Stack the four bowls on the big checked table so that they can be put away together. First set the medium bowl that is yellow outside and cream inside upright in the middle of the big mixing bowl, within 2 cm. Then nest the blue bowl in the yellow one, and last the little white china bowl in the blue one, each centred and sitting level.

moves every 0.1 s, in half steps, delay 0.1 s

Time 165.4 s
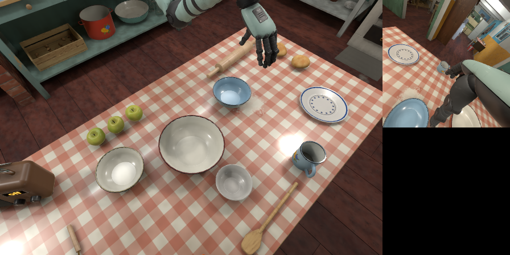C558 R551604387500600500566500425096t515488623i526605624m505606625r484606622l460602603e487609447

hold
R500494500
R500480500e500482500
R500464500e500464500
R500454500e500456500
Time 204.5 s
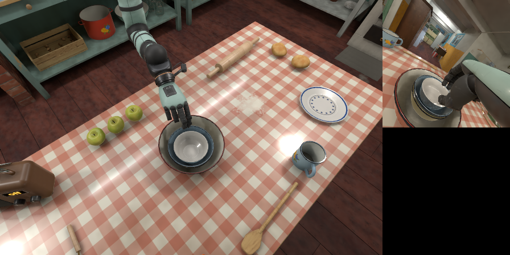C558 R493642346520588456536452420024t515527624i522567625m505566625r489540566l473538559e439637461

R476444549471500486500t500498500i500502500m500502500
R474442555473500486500t500495500i500505500m500505500
R477448552476500489500t500497500i500502500m500503500
R482458543483500493500t500494500i500505500m500505500
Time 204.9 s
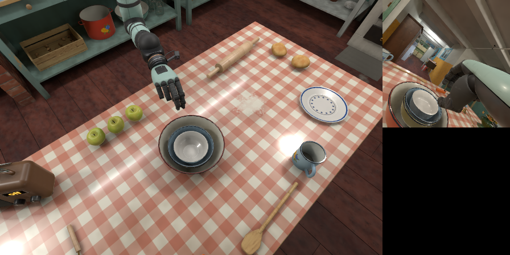C558 R488629357528573438530432433033t515523624i523571625m505571625r489540566l473538559e433637477

R487468530487500494500t500497500i500502500m500502500
R493480519491500495500t500495500i500505500m500505500
R495488511t500493500i501507500m500507500
Rt500490500i501510500m500510500
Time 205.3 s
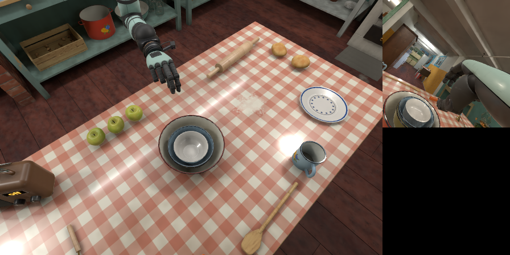C558 R485622363530566431527425440041t515519624i523575625m505575625r489540566l473538559e429636486

Rt500490500i501510500m500510500
hold
hold
hold
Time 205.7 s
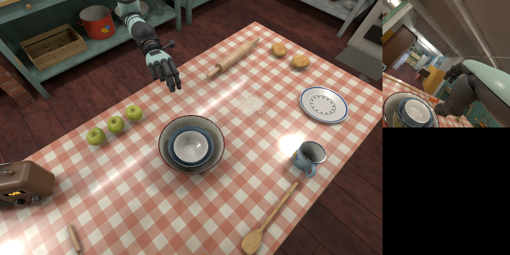C558 R485621364531565430527424441065t515507624i524587625m505587625r489540566l473538559e429636486

hold
hold
hold
hold
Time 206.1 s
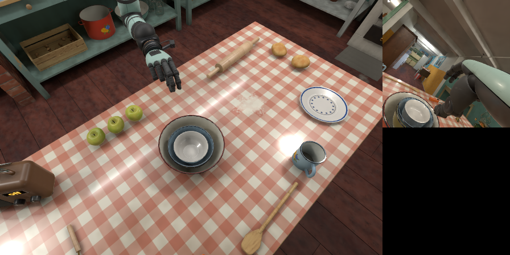C558 R485621364531565430527424441067t515506624i524588625m505588625r489540566l473538559e429636486

hold
hold
hold
hold
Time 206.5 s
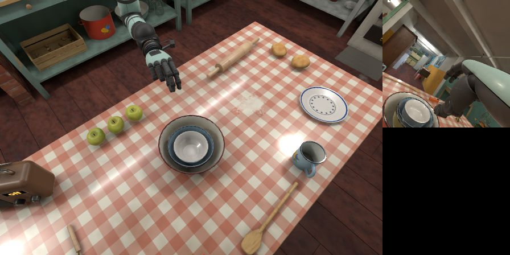C558 R485621364531565430527424441067t515506624i524588625m505588625r489540566l473538559e429636486

done
